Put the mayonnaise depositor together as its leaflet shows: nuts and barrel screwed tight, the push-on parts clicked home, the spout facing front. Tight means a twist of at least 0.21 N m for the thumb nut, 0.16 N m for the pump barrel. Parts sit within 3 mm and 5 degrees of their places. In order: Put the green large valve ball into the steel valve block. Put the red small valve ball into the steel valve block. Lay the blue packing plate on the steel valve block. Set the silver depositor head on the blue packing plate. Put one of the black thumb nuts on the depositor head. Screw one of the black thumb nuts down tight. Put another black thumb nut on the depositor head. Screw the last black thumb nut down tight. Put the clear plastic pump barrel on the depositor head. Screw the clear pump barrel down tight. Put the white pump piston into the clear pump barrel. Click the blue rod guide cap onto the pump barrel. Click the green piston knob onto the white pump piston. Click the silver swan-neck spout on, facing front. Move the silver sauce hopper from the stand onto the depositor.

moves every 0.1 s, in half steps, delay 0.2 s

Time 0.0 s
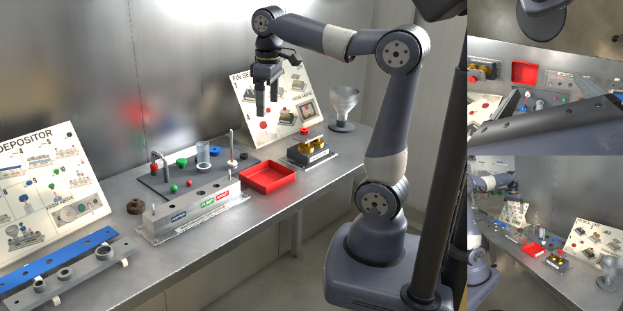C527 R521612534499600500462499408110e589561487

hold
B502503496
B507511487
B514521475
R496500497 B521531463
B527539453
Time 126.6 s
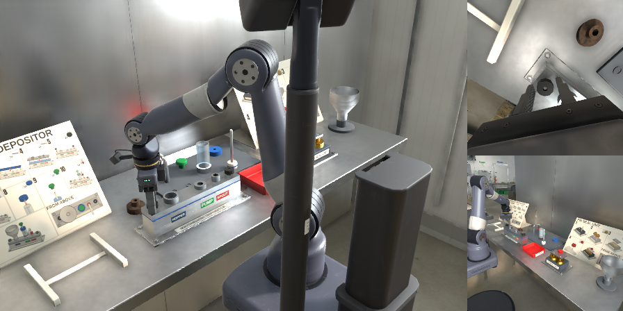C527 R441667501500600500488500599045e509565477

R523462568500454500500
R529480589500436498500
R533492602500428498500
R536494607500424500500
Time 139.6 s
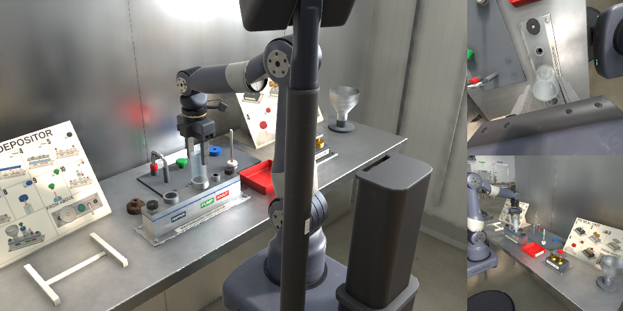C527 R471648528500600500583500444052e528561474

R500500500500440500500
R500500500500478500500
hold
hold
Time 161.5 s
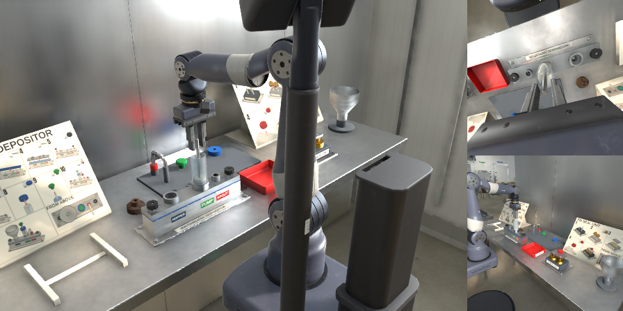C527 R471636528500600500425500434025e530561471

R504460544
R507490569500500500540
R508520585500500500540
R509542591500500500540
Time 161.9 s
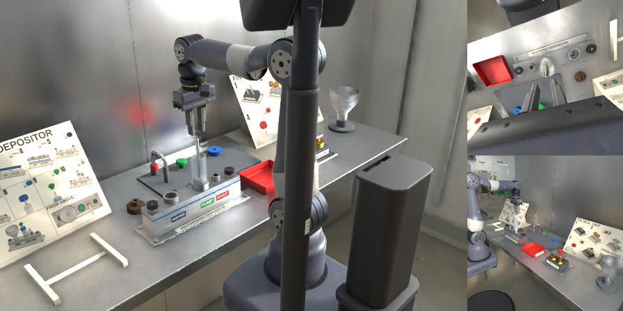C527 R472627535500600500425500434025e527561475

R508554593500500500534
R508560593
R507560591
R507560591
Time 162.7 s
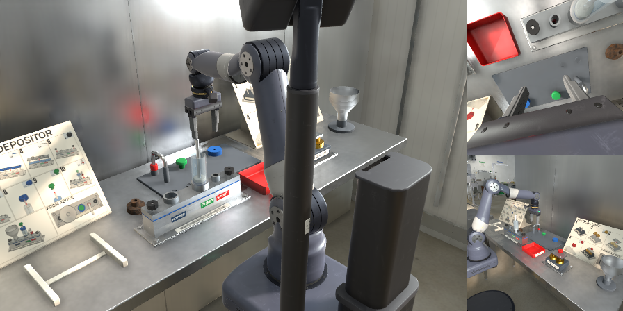C527 R475649575500600500425500434072e513572506

R509560591
R509562591
R507560589
R507558587
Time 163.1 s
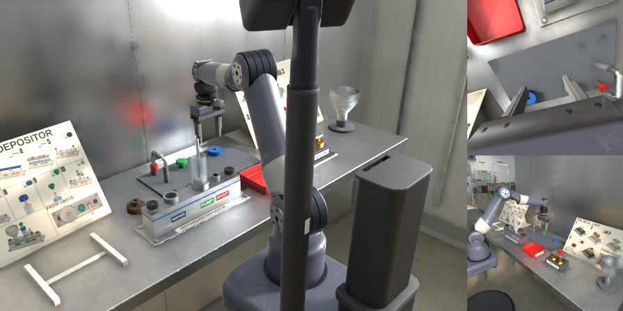C527 R477662595500600500425500434072e509584523

R506556583
R506554575
R504540554
R504526531
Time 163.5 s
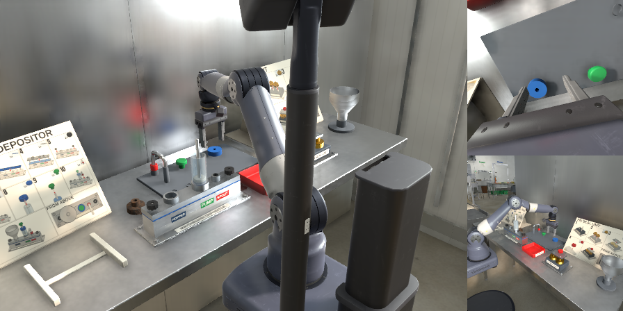C527 R478675614500600500425500434072e507601539

R504510513
R501504504
hold
hold
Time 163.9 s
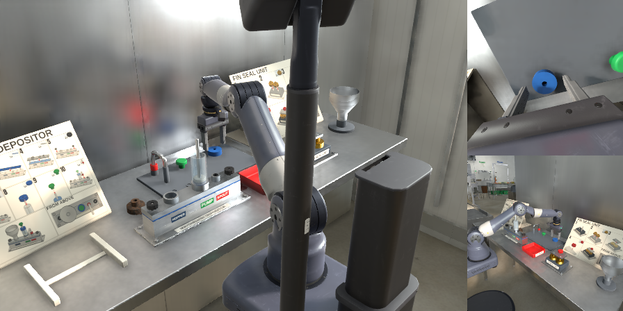C527 R479680620500600500425500434072e507607542

hold
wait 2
R501496496
hold
hold
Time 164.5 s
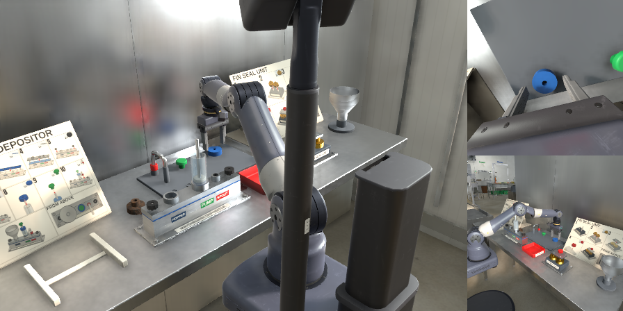C527 R479680620500600500425500434072e507607542

hold
R500504500
R502512500
R502520500
R502522500
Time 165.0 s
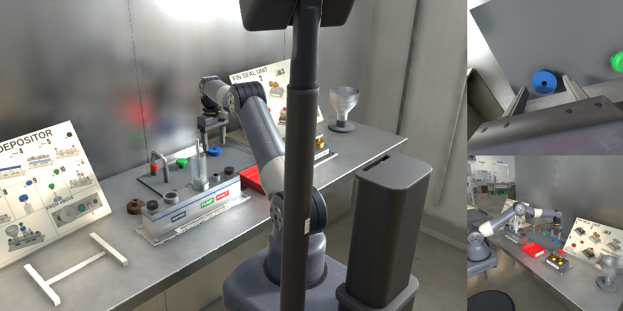C527 R479681620500600500425500434072e506607542

R502520500
R502514500
R500506498
hold
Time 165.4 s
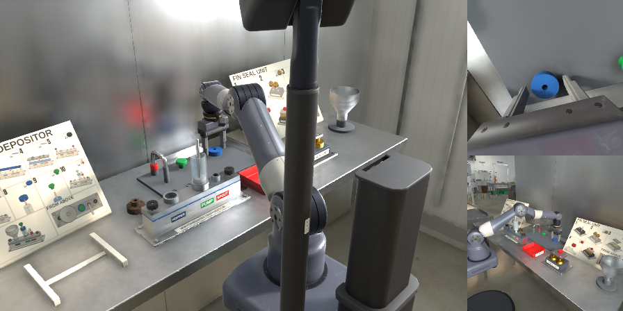C527 R479686621500600500425500434072e506609543

hold
R502498498500500500471
hold
hold
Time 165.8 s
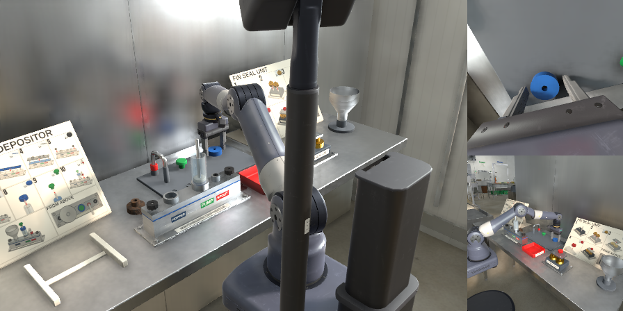C527 R479686621500600500425500434068e506609543

R500498498
hold
hold
hold
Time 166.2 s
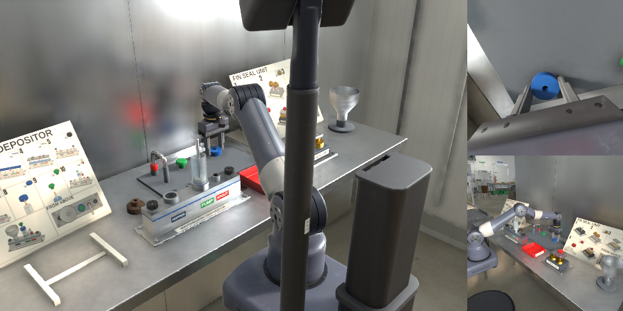C527 R479686621500600500425500434053e506609543

hold
R501484496
R500468492
R497448475
R495438454
R493430433
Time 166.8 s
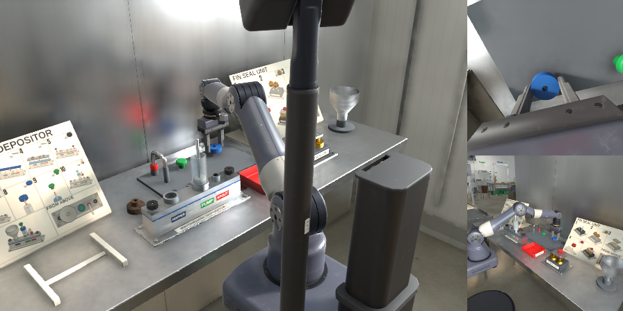C527 R478680618500600500425500434053e507605541

R490434416
R489438410
R490438406
R488438406
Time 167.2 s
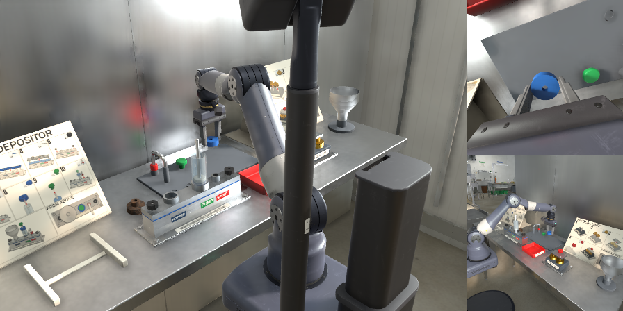C527 R476666602500600501425501434053e508587527

R489440408
R490438406
R490438406
R490438406
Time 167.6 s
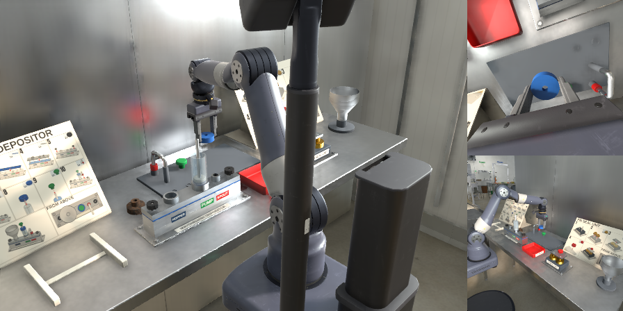C527 R473653582500600501425501434053e511574510

R487438408
R487438408
R489438408
R489440408
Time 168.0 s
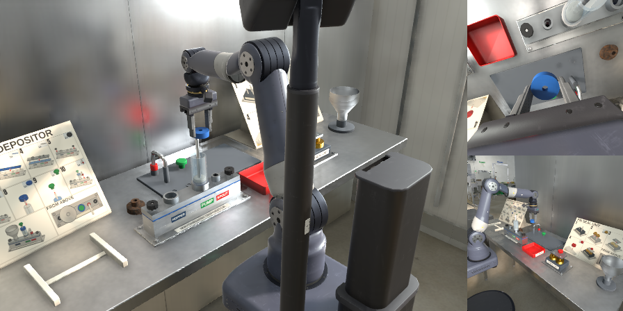C527 R470640562500600501425501434053e517566493

R489442408
R489450412
R490462425
R494480446
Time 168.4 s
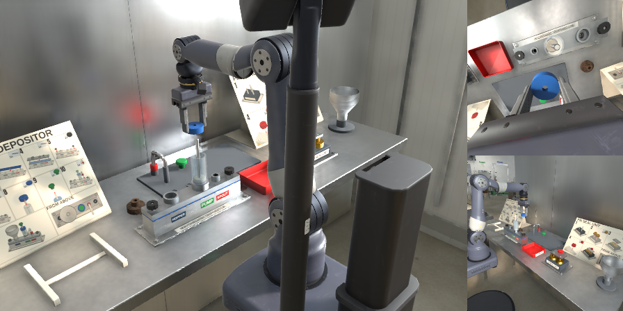C527 R468628542500600501425501434053e523562479

R496496469
R499500485
hold
hold
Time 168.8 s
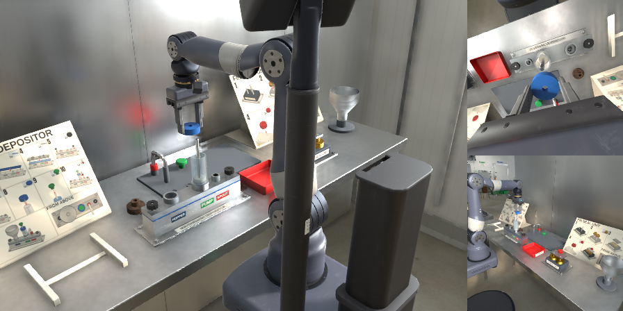C527 R467626534500600500425500434053e526561475

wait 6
R502502502
hold
hold
hold
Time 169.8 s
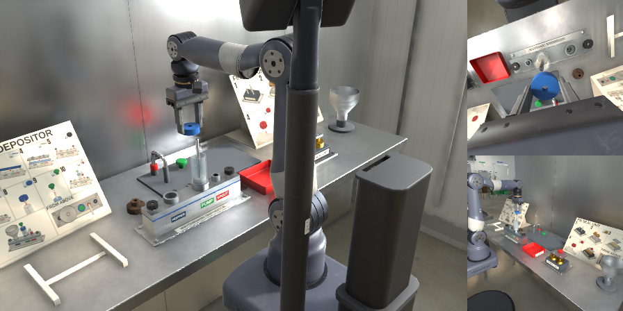C527 R467627534500600500425500434053e526561476

R505498493
R511500488
R518502481
R523504478
R518508481
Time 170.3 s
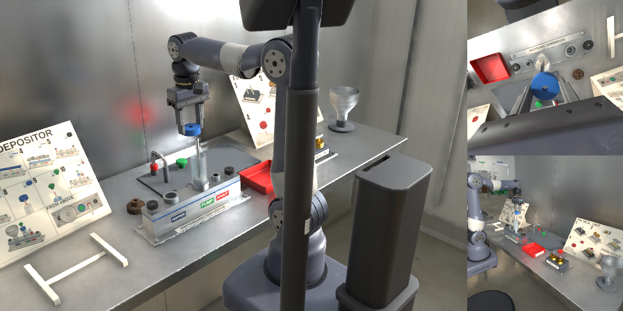C527 R468627532500600500425500434053e528561473

R513514486
R507518493
R502518498
R500518500
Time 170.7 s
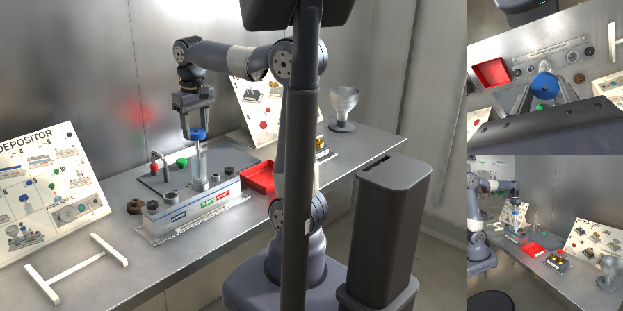C527 R471629528500600500425500434053e531561471

R502516500
R502512500
R502508500
hold
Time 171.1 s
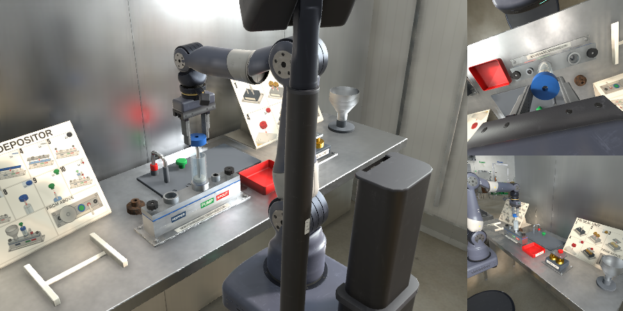C527 R472633528500600500425500434053e530561471

hold
hold
R500506500
R500516500
R502528500
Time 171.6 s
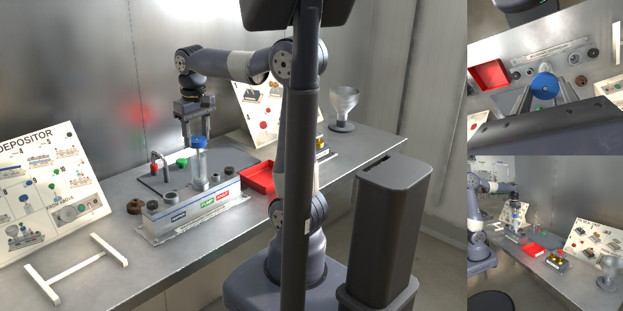C527 R472634528500600500425500434053e530561471

R502538502
R502538502
R502532500
R502520500
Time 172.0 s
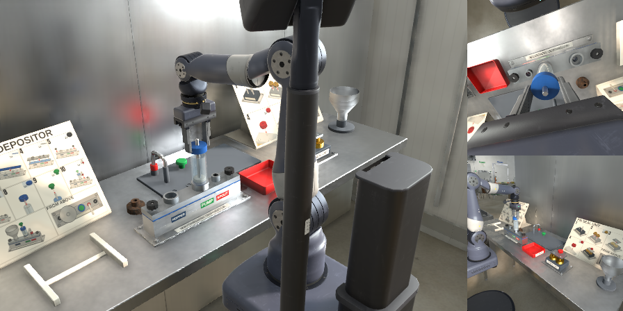C527 R472641528500600500425500434053e529561472

R500510500
hold
hold
R500506500
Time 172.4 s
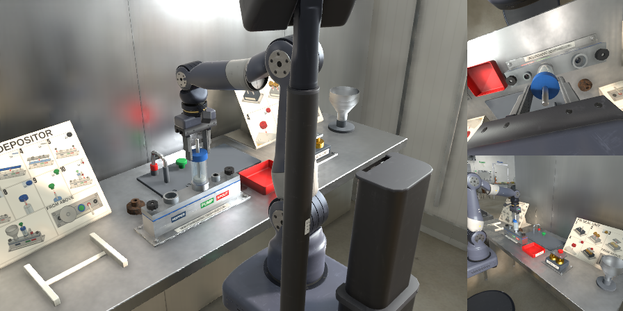C527 R472644528500600500425500434053e529561473

R500510500
R500514500
R500518500
R500516502
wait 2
R500512502
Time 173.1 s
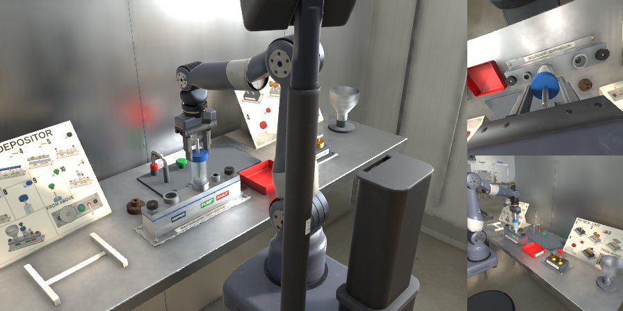C527 R472645528500600500425500434053e529561473

R500508500
R500502500
R500498500
R500496500
R500494500
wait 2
R500494500500500500516
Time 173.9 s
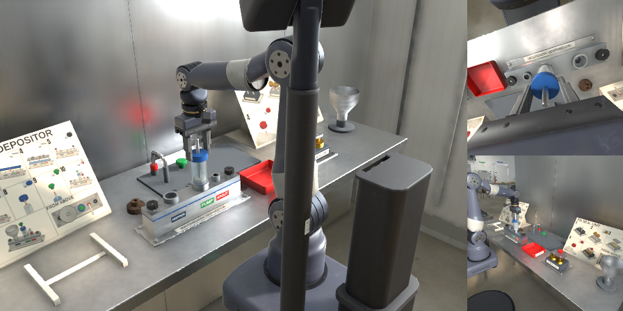C527 R472645528500600500425500434053e529561473

hold
hold
hold
hold
hold
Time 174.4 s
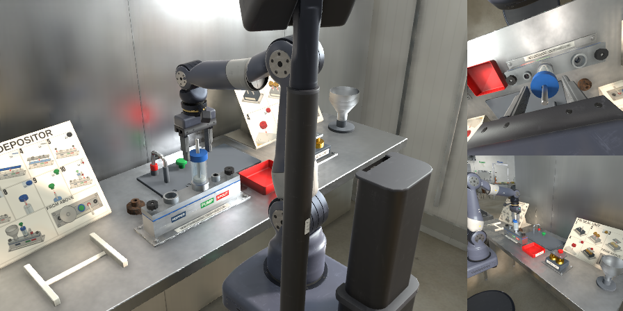C527 R472644528500600500425500434069e529561473

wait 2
R502486500
R502472502
R491464513
R481466525
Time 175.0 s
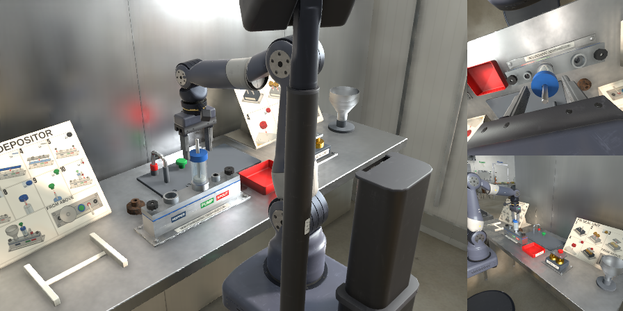C527 R472641528500600500425500434069e529561472

R465486546
R453510564500500500489
R450530578
R453540583
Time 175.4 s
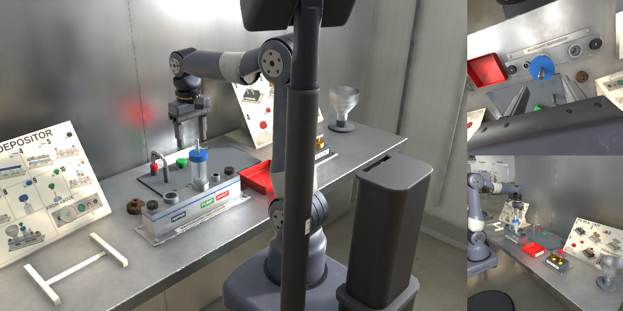C527 R464638538500600500425500434064e522562480

R457544583
R463546586
R468546592
R474546593
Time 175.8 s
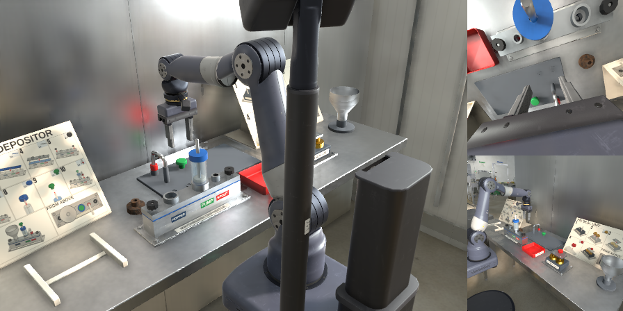C527 R455647556501600500425500434058e509569496

R480548592
R486550591
R491556586
R495564578
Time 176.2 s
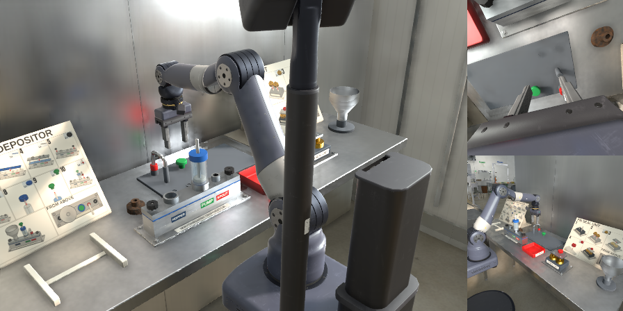C527 R450657576500600500425500434058e500580512

R499570567
R503570556
R504554540
R505534525
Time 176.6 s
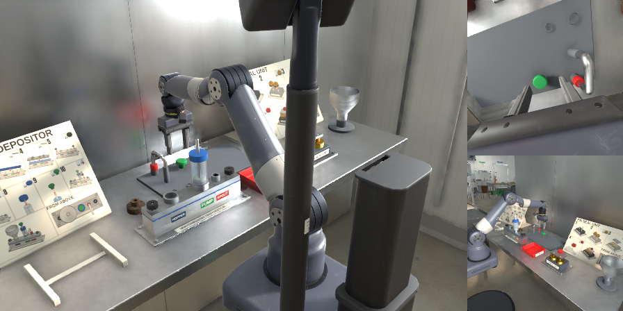C527 R449672591500600500425500434058e495592524

R502514511
R502504502
hold
hold
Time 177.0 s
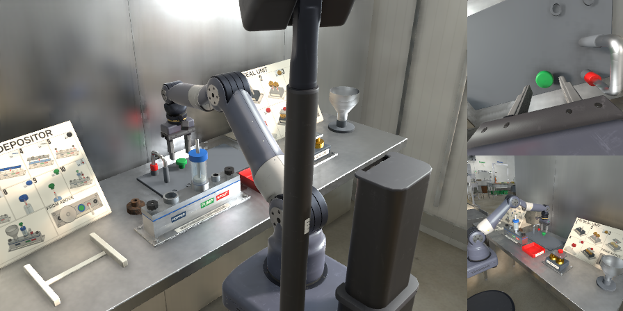C527 R450677595500600500425500434058e494596527

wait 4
R503496496
hold
R500498498
hold
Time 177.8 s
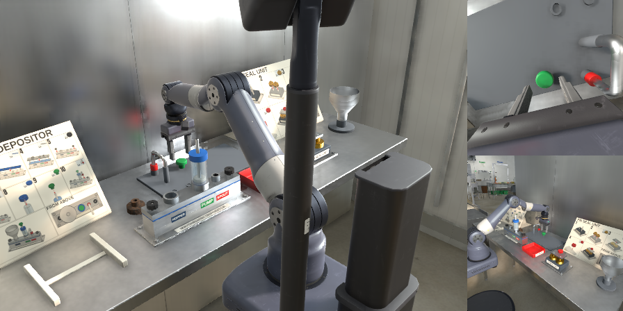C527 R450677595500600500425500434058e494595527

hold
R502504498
R504512499
R504522499
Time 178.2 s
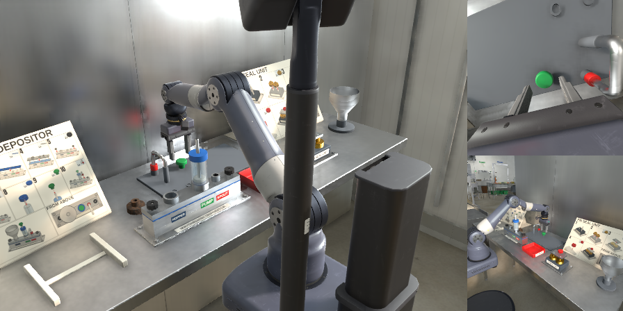C527 R450677595500600500425500434058e494595527

R505528497
R502524498
R502516498
R502506498500500502500
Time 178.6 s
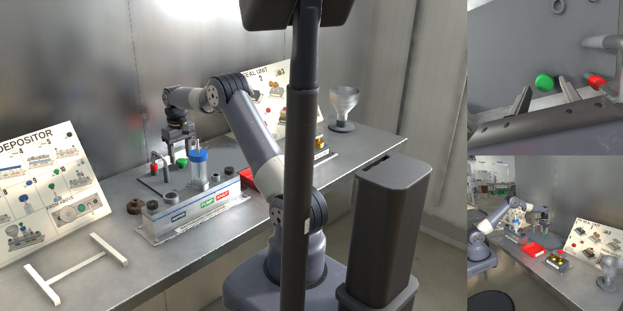C527 R450682594500600500425500434058e494597528

hold
hold
hold
R500498500500500500471
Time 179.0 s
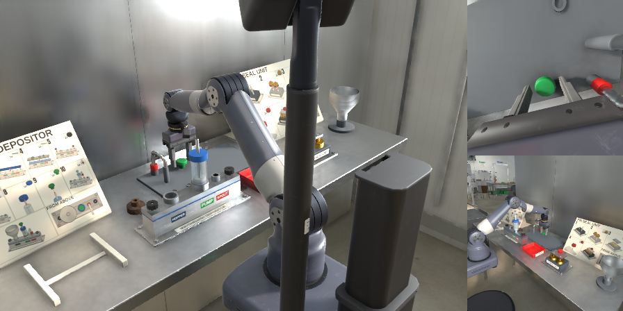C527 R450683594499600500425500434058e494597528

hold
hold
hold
hold
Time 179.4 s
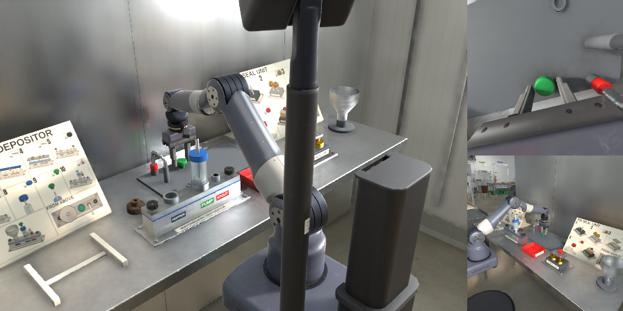C527 R450683595500600500425500434040e494597528

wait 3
R503486496
R503470493
R508450481
R512436468
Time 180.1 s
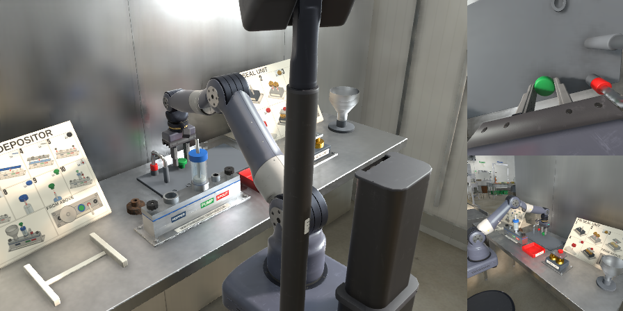C527 R450682594500600500425500434038e494595527

R516426448
R521428435
R524428427
R525426425
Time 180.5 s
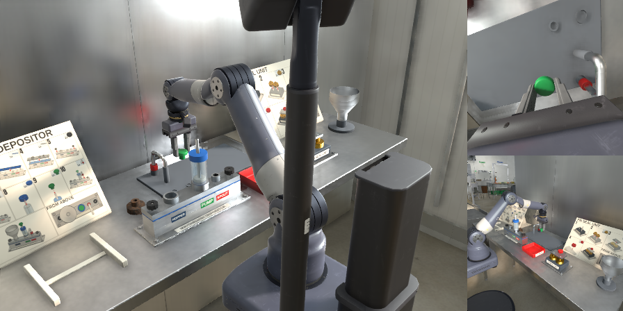C527 R453668586499600500425500434038e499584517

R525428425
R525430425
R525428425
R525428425
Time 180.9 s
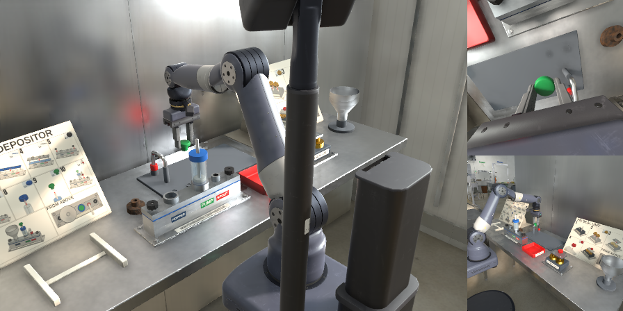C527 R458653570499600500425500434038e508572502

R525428423
R525428425
R525428425
R525432425
